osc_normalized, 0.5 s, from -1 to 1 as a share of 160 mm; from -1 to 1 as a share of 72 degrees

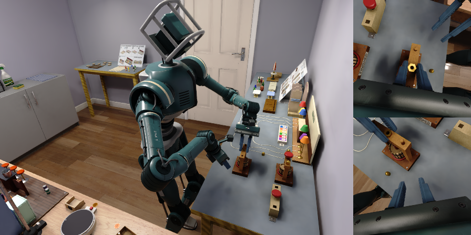R 341 -96 97, 34 38 -86, 75 -66 0, 32. L 403 20 115, 0 -53 -85, -100 -1 0, 21. Base. Camera 508 -875 777, -41 78 -48, 90 43 -6

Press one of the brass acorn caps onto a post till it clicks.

[0.000, 0.000, 0.000, 0.000, 0.000, 0.000, 0.43, -0.001, 0.001, 0.003, 0.000, 0.000, 0.000, 0.35, 0.000, 0.000, 0.000]
